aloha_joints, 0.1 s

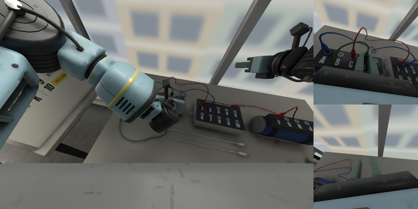R joints 147 76 -117 124 -127 50 59, 565 -350 1055, 82 8 -57, 9 -100 -1, 25. L joints 135 -2 -125 114 29 -73 -53, 509 -72 932, 84 -24 -49, -28 -96 1, 12. Torso joints 408. Base. Head 0 54. Camera 186 0 1304, 59 0 -81, 0 -100 0
[2.356, -0.040, -2.187, 1.991, 0.514, -1.281, -0.919, 0.10, 2.560, 1.328, -2.047, 2.171, -2.225, 0.875, 1.030, 0.23, 0.408, 0.000, 0.000, 0.000, -0.001, 0.944]

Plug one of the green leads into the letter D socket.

[2.359, -0.038, -2.184, 1.992, 0.517, -1.280, -0.922, 0.24, 2.559, 1.328, -2.047, 2.171, -2.226, 0.875, 1.031, 0.23, 0.408, 0.000, 0.000, 0.000, -0.001, 0.944]
